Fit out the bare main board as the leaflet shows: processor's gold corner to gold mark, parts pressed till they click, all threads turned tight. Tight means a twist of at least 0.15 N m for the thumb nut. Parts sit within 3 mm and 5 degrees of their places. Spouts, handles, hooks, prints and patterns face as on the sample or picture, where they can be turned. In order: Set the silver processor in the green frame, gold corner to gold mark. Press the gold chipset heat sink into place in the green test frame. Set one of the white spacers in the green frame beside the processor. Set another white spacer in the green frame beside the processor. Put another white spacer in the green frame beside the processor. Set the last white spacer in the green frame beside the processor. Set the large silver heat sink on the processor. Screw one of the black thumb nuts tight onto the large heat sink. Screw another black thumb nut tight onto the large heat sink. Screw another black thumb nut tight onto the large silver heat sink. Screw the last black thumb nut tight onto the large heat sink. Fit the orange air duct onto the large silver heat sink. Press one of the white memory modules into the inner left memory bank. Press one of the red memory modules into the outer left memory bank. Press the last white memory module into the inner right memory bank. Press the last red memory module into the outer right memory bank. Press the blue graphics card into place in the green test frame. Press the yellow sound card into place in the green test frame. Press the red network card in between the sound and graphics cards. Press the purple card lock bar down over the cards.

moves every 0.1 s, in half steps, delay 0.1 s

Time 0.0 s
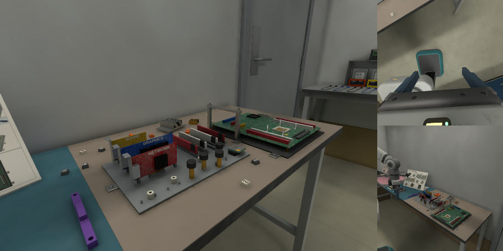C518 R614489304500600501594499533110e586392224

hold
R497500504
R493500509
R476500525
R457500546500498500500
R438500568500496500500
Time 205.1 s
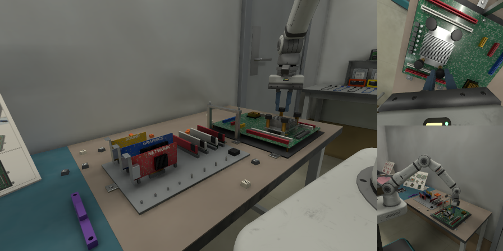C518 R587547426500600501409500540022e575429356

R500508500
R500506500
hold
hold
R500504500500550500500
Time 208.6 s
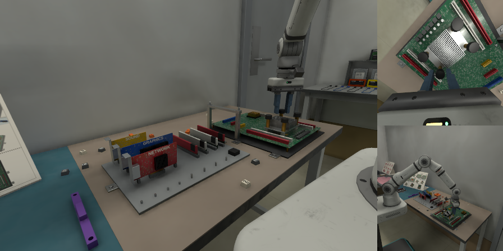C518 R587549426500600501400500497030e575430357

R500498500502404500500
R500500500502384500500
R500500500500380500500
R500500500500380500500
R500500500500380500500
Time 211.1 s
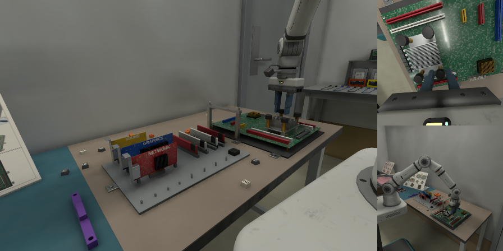C518 R587549426500600501441499581030e575430357

R500498500500428500500
hold
hold
R500500500500500500500
hold
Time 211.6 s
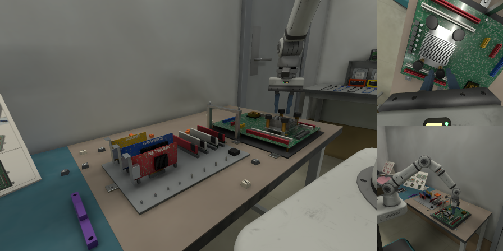C518 R588549426500600501408499539030e575430357

hold
hold
hold
hold
R500500498500550500500
R500500498500600500500
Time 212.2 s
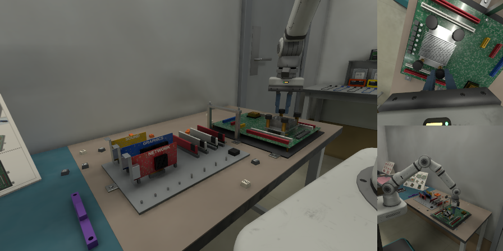C518 R587549426500600501410499543022e575430357

R500500498500618500500
R500500498500620500500
R500500498500622500500
R500500498498622500500
R500500498498620500500
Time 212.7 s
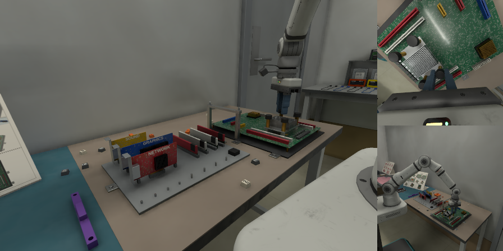C518 R587549426500600501498499600022e575430357

R500500498500620500500
R500500498498620500500
R500500498498620502500
R500500498500622502500
R500500498500622502500
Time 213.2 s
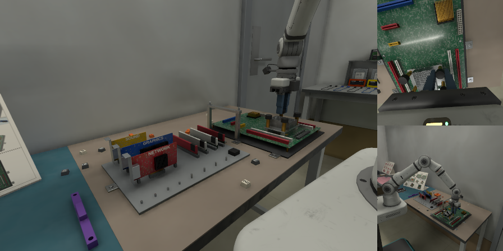C518 R587549426500600501589499546022e575430357

R500500498500620502500
R500500498500620502500
R500500498500622502500
R500500498500622502500
R500500498500620502500
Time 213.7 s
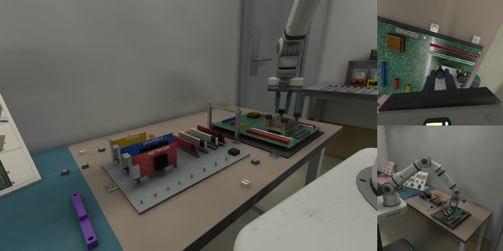C518 R587549426501600501579500439022e575430357

R500500498500620502500
R500500498500620502500
R500500498500622502500
R500500498500622502500
R500500498500620502500
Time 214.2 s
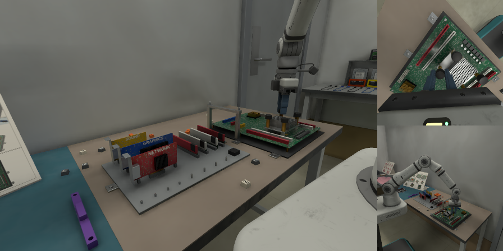C518 R587549426500600501491501400022e575430357

R500500498500620500500
R500500498500622500500
R500500498500622500500
R500500498500612500510
R500500498500570500509
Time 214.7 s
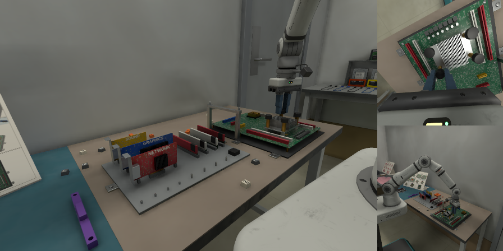C518 R587549426500600501406500466022e575430357

R500500498500526500500
hold
R500500502500492500500
R500500500502450500500
R500500500502404500500
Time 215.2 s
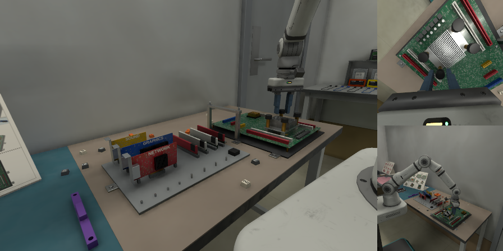C518 R587549426500600501400500495031e575430357

R500498500500384500500
R500498500500380500500
R500500500500378500500
R500500500500378500500
R500500500500380500500
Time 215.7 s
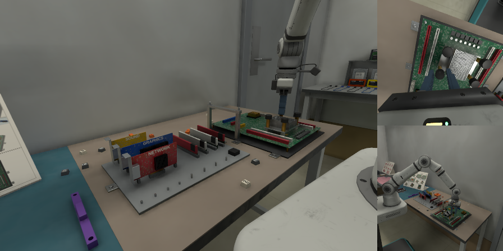C518 R587549426500600501462501407031e575430357

R500500500500380500500
R500500500500380500500
R500500500500380500500
R500500500500380500500
R500498498500378500500
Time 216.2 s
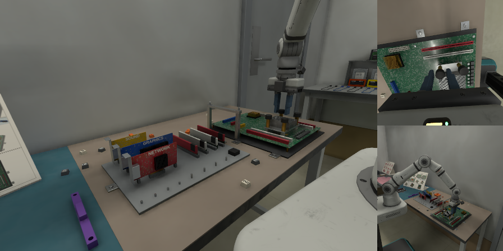C518 R587549426500600501567501426031e575430357

R500498500500378500500
R500500500500380500500
R500500500500380500500
R500500500500380500500
R500500500500380500500
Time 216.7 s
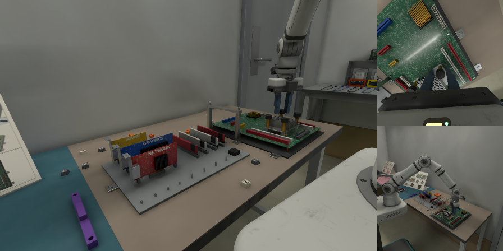C518 R587549426500600501596500528031e575430357

R500500500500378500500
R500498500500378500500
R502498498500380500500
R502500500502380500500
R500500500502380500500
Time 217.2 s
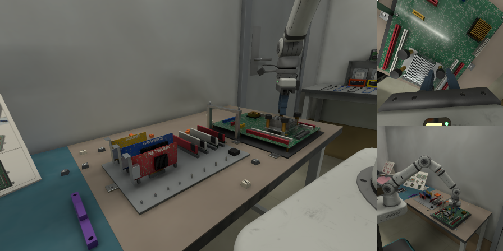C518 R588549426500600501516499599031e575430357

R500500500500380500500
R500500500500378500500
R500500500500378500500
R500500498500388500469
R500498500500430500500
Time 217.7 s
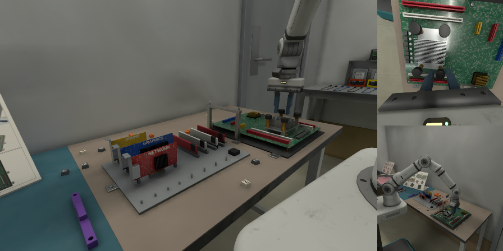C518 R588549426500600501418499557031e575430357

R500500500500474500500
R500500500
hold
hold
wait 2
R500500498500550500500
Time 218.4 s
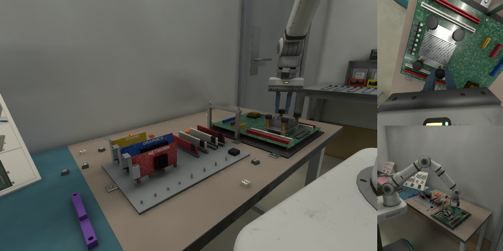C518 R587549426500600501408500539022e575430357

R500500498500600500500
R500500498500620500500
R500500498500622500500
R500500498500622500500
R500500498500622500500
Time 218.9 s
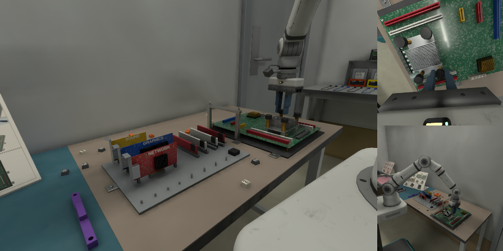C518 R587549426500600501464499593022e575430357

R500500498500622500500
R500500498500622500500
R500500498500622500500
R500500498500622502500
R500500498500622502500
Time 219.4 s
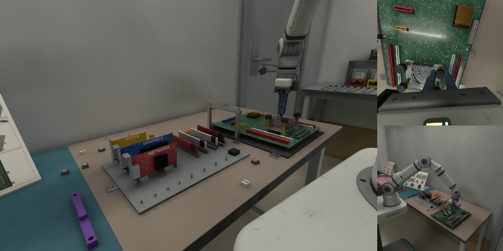C518 R587549426500600501569499572022e575430357

R500500498500622502500
R500500498500622502500
R500500498500622502500
R500500498500622502500
R500500498500622502500
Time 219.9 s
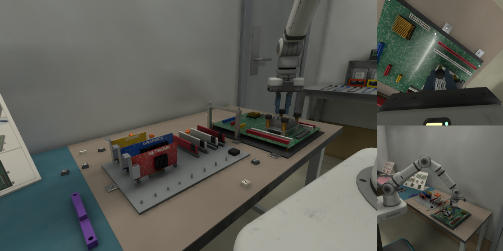C518 R587549426500600501598500480022e575430357

R500500498500620502500
R500500498500620502500
R500500498500622502500
R500500498500622502500
R500500498500622502500
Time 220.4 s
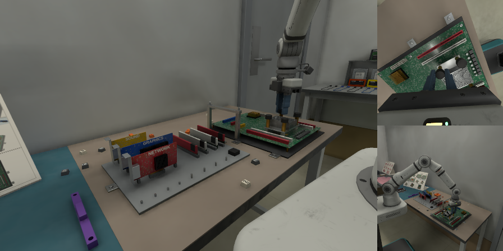C518 R587549426500600501525501403022e575430357

R500500498500622502500
R500500498500622500500
R500500498500622500500
R500500498500622500500
R500500498500614500510
